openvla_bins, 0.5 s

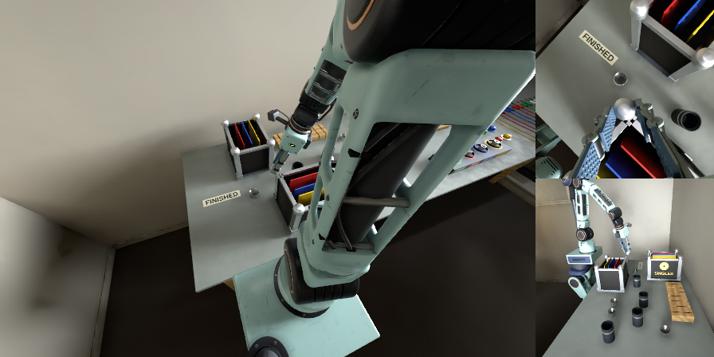R 32 -49 639, -30 52 80, 24 -77 59, 35. Base. Head -20 52. Camera 699, 0 -62 -79

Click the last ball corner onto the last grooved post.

141 133 129 126 128 128 0 128 128 128 128 128
